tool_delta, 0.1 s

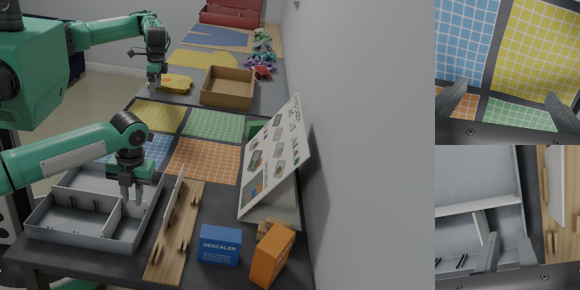R -158 613 667, 1 100 0, 99 -1 -12, 24. L -187 558 1241, 0 100 0, 4 0 100, 110. Base. Camera 1523, 6 53 84, 99 -11 0

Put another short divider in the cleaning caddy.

R518533500499500500503 L500500500500500500500 B500500500
